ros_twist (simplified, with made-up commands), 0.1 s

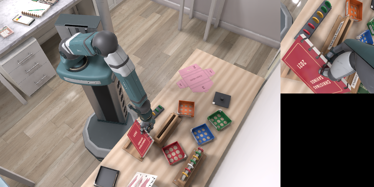R 294 400 150, 51 -28 -81, -57 60 -56, 10, tips 17 35 124, 24 61 124, 7 58 124. Base. Camera 775 546 1285, -54 -16 -83, -18 98 -7

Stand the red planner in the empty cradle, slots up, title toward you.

twist: {linear: {x: -0.048, y: 0.061, z: 0.044}, angular: {x: 0.42, y: -0.04, z: -0.61}}
gripper: {position: 0.000}
thumb: {thumb_x: 0.000, thumb_y: 0.000, thumb_z: 0.000}
index: {index_x: 0.000, index_y: 0.000, index_z: 0.000}
middle: {middle_x: 0.000, middle_y: 0.000, middle_z: 0.000}
cmd_vel: {linear: {x: 0.000, y: 0.000}, angular: {z: 0.00}}
